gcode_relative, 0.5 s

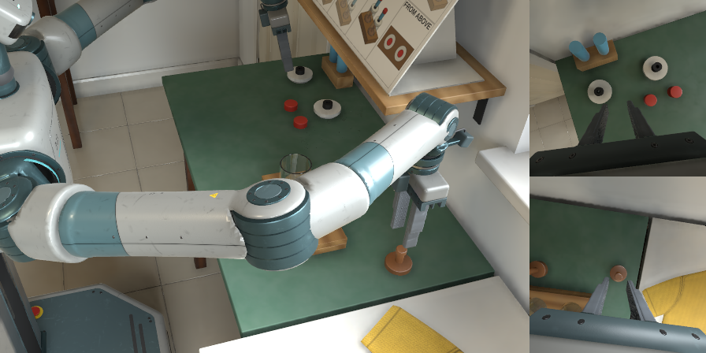R 729 -309 898, 0 0 -100, 1 -100 0, 41. L 710 360 884, 21 -4 -98, -16 -99 1, 44. Base. Camera 251 -992 1720, 21 72 -66, 96 -27 1

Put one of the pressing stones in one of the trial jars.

T2 G91 G1 X35.6 Y32.8 Z-9.0 A0.6 B3.7 C-0.3 S43.9
